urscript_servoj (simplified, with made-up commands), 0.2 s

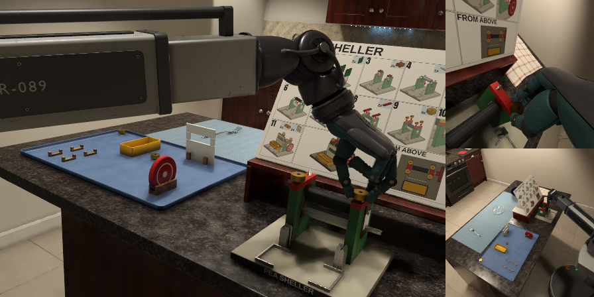R joints 18 95 105 -25 -67 44, 678 -265 143, 2 0 -100, 53 -85 1, 16, tips 12 32 122, 24 62 123, 5 63 123, -8 28 65, -17 31 56. Torso joints 701. Base. Camera 88 -548 381, 67 69 -29, 73 -68 7
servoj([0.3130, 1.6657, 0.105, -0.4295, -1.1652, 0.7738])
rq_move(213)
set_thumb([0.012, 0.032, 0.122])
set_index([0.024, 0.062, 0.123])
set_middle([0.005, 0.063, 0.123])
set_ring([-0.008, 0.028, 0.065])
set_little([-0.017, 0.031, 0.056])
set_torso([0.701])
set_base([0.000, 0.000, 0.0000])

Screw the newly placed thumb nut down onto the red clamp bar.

servoj([0.2689, 1.6632, 0.130, -0.5655, -1.3456, 1.1092])
rq_move(253)
set_thumb([0.019, 0.059, 0.110])
set_index([0.022, 0.049, 0.119])
set_middle([0.006, 0.050, 0.117])
set_ring([-0.008, 0.029, 0.063])
set_little([-0.016, 0.031, 0.057])
set_base([0.000, 0.000, -0.0001])
